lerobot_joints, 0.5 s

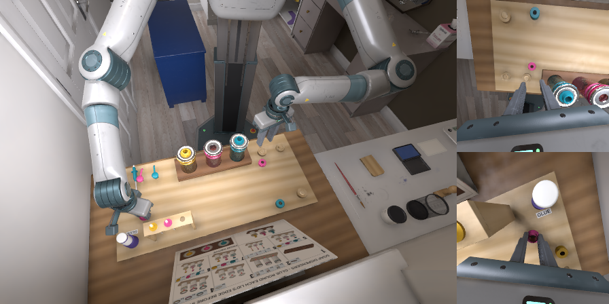R joints 60 28 -76 41 72 -70 28, 729 -371 864, 0 0 -100, -26 -97 0, 25. L joints 61 29 -85 114 63 -92 -68, 479 84 989, -1 0 -100, 47 -88 -1, 37. Torso joints 929. Base. Camera 911 -105 1656, -49 6 -87, 2 100 5
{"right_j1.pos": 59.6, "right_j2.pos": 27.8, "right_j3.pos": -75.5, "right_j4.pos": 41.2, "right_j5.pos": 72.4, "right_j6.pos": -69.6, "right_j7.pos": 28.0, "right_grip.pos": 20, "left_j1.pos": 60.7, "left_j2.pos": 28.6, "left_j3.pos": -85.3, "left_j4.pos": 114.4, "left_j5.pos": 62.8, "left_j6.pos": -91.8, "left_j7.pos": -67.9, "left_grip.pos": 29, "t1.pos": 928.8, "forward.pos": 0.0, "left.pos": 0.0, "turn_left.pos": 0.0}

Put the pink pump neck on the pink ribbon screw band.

{"right_j1.pos": 60.2, "right_j2.pos": 34.5, "right_j3.pos": -76.1, "right_j4.pos": 62.9, "right_j5.pos": 69.7, "right_j6.pos": -75.7, "right_j7.pos": 42.8, "right_grip.pos": 0, "left_j1.pos": 60.7, "left_j2.pos": 28.7, "left_j3.pos": -85.3, "left_j4.pos": 114.5, "left_j5.pos": 62.8, "left_j6.pos": -91.8, "left_j7.pos": -67.9, "left_grip.pos": 29, "t1.pos": 928.9, "forward.pos": 0.0, "left.pos": -0.1, "turn_left.pos": 0.0}
